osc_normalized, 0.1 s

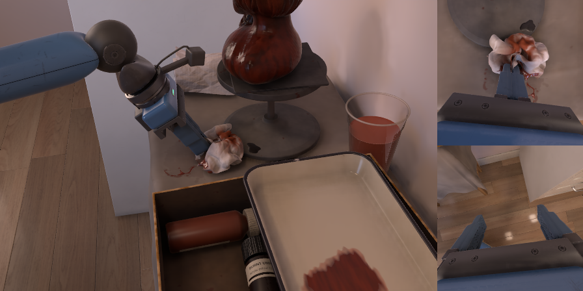R 582 6 146, 42 25 -87, 65 -76 10, 94. L 429 676 19, 37 36 -86, 65 -76 -4, 3. Camera 902 124 540, -50 64 -59, 81 59 -5

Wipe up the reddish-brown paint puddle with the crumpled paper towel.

[0.000, -0.001, 0.000, 0.000, 0.000, 0.000, -1.00, 0.034, -0.027, 0.000, 0.006, 0.000, -0.018, 0.87]
